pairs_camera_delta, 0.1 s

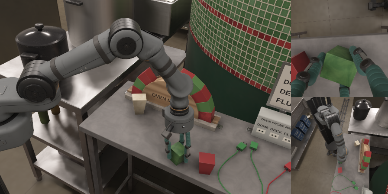R 126 214 1004, 6 85 53, -99 13 -10, 57. Base. Camera 819, 3 -79 -62

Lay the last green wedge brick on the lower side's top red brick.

position x=+0 y=-5 z=-4 rotation rx=+0.0 ry=+0.0 rz=-0.1 grip=-11 | base forward=+0 left=+0 turn_left=+0.0
